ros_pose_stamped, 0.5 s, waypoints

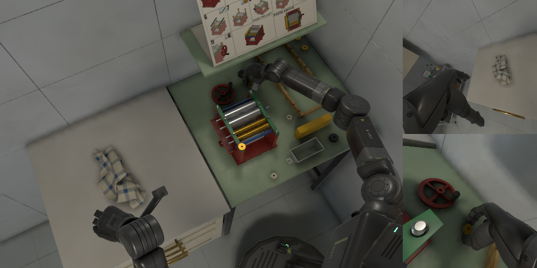R 536 -618 18, 0 0 -100, 93 -37 -1, 33, tips 15 23 124, 23 71 125, 7 71 125, -10 40 66, -22 39 60. L 596 152 387, 0 0 -100, -100 0 0, 96, tips 15 12 123, 21 -106 124, 4 -106 125, -13 -107 122, -28 -104 102. Base. Camera 310 200 1329, 22 -36 -91, -89 -45 -3
right_pose: {position: {x: 0.5362, y: -0.6182, z: 0.0185}, orientation: {x: -0.828, y: -0.561, z: 0.001, w: 0.003}}
right_gripper: {position: 0.0326}
right_thumb: {thumb_x: 0.0151, thumb_y: 0.0232, thumb_z: 0.1243}
right_index: {index_x: 0.0235, index_y: 0.0709, index_z: 0.1254}
right_middle: {middle_x: 0.0068, middle_y: 0.0706, middle_z: 0.1251}
right_ring: {ring_x: -0.0098, ring_y: 0.0403, ring_z: 0.0660}
right_little: {little_x: -0.0216, little_y: 0.0392, little_z: 0.0597}
left_pose: {position: {x: 0.5961, y: 0.1517, z: 0.3871}, orientation: {x: 0.707, y: -0.707, z: -0.001, w: 0.000}}
left_gripper: {position: 0.0960}
left_thumb: {thumb_x: 0.0150, thumb_y: 0.0120, thumb_z: 0.1231}
left_index: {index_x: 0.0211, index_y: -0.1057, index_z: 0.1242}
left_middle: {middle_x: 0.0040, middle_y: -0.1062, middle_z: 0.1253}
left_ring: {ring_x: -0.0126, ring_y: -0.1069, ring_z: 0.1215}
left_little: {little_x: -0.0281, little_y: -0.1044, little_z: 0.1022}
base: {forward: 0.0000, left: 0.0000, turn_left: 0.000}

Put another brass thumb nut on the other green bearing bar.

right_pose: {position: {x: 0.5360, y: -0.6185, z: 0.0176}, orientation: {x: -0.828, y: -0.560, z: 0.001, w: 0.003}}
right_gripper: {position: 0.0219}
right_thumb: {thumb_x: 0.0151, thumb_y: 0.0282, thumb_z: 0.1243}
right_index: {index_x: 0.0235, index_y: 0.0649, index_z: 0.1255}
right_middle: {middle_x: 0.0068, middle_y: 0.0646, middle_z: 0.1251}
right_ring: {ring_x: -0.0099, ring_y: 0.0397, ring_z: 0.0655}
right_little: {little_x: -0.0210, little_y: 0.0393, little_z: 0.0596}
left_pose: {position: {x: 0.5958, y: 0.1519, z: 0.3872}, orientation: {x: 0.707, y: -0.707, z: -0.001, w: 0.000}}
base: {forward: 0.0000, left: -0.0001, turn_left: 0.000}
